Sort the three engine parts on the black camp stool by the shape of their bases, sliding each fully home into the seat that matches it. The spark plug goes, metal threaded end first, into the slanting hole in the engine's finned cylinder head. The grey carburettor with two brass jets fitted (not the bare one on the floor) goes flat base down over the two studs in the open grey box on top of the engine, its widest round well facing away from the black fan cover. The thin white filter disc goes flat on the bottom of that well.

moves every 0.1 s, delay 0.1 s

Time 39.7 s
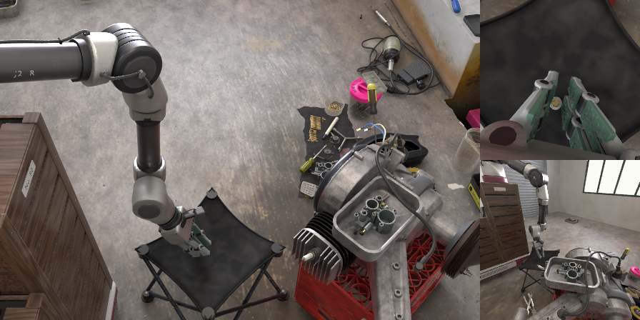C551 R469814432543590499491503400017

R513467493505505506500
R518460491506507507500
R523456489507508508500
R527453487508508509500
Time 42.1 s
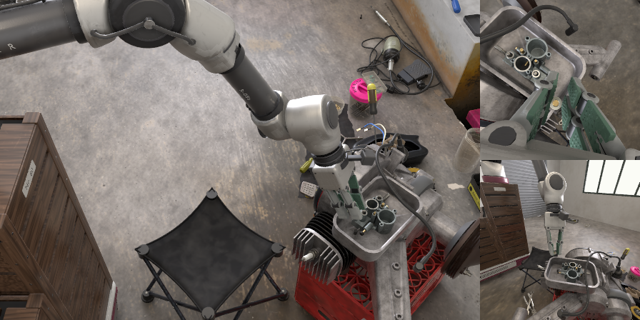C551 R560734410542588476458496410017

R544506511497500485500
R535510507498499488500
R528512505498499490500
R518512503499499493500
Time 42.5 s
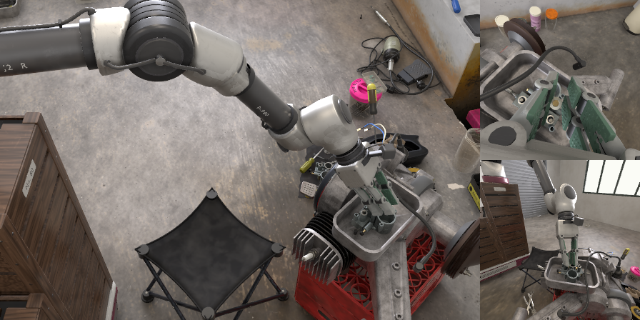C551 R577736414557577472457499410017

R510512501
R504510500
R501508500
R500504500
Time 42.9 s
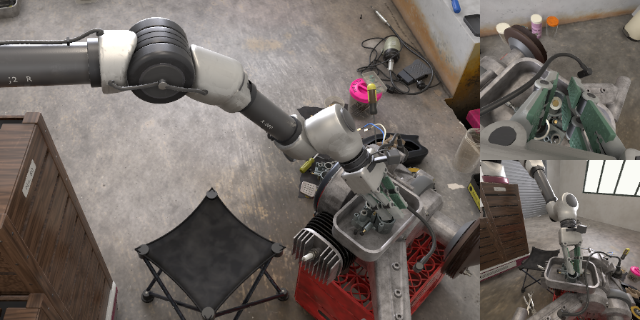C551 R582741414560575471457500410017

hold
hold
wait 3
R498498499
R497498499
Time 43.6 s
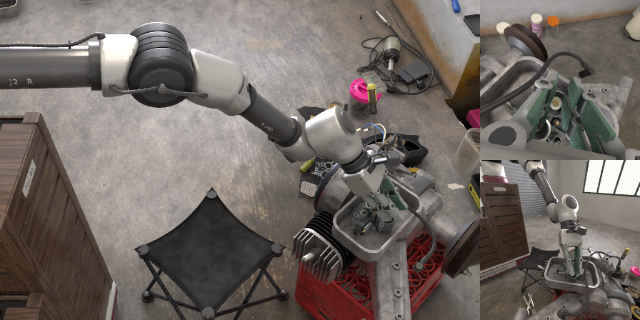C551 R582742414560575472457500410017

hold
hold
hold
R499497500500500499510
R499498500500500499506
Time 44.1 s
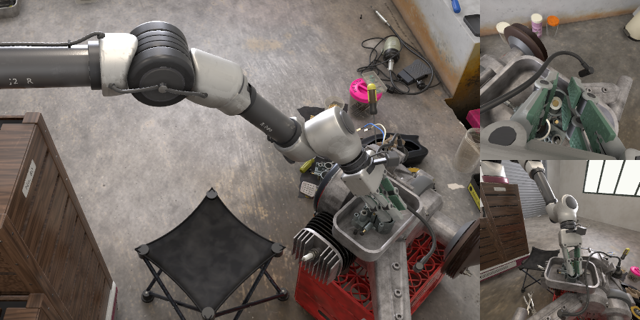C551 R581742414560575472457500410017

R499498499
hold
hold
hold
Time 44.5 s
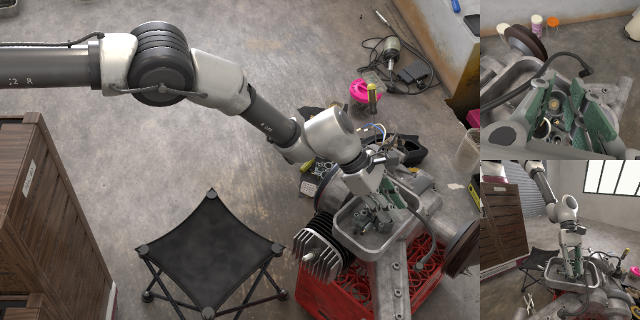C551 R582742414561574472457500410023

R498496499
R498494499
R498490499501500501500
R498484500501500502500
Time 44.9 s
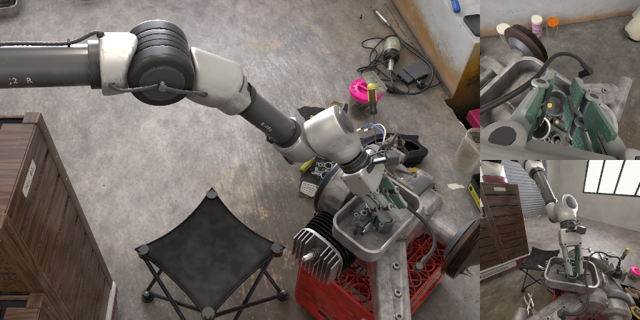C551 R581741414561574472457500410023

R498475500502500504500
R496468500502500506500
R495463501503501508500
R494460502504501509500
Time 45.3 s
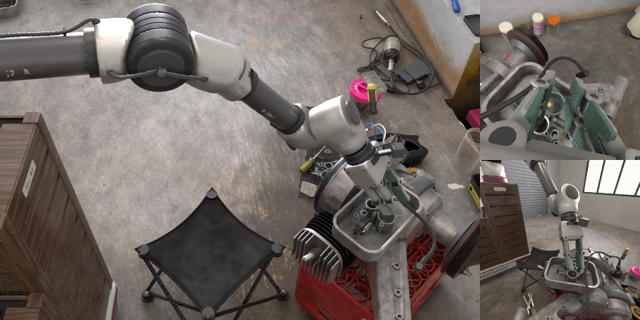C551 R581733414557578473457500410023

R493459502505500510500
R493458501505500510500
R493461502504500510500
R494466503503500509500
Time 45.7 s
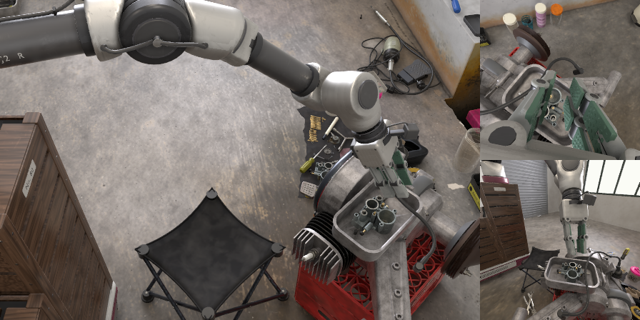C551 R579718415547586479457501410023

R495473502503500508500
R496481501502500505500
R497489500501500503500
hold
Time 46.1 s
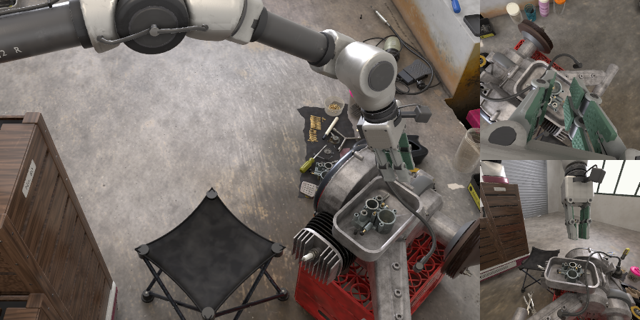C551 R578707416538591483457500410023

hold
R499498499
hold
hold
